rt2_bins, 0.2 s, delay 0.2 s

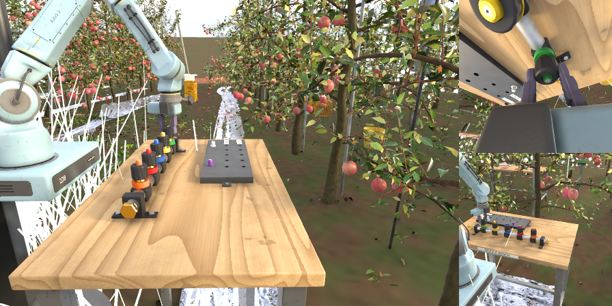R 465 126 944, 0 1 -100, -93 36 0, 32. Camera 638 -800 1155, 1 95 -30, 100 -1 0

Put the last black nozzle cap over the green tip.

0 125 126 128 128 128 77 174
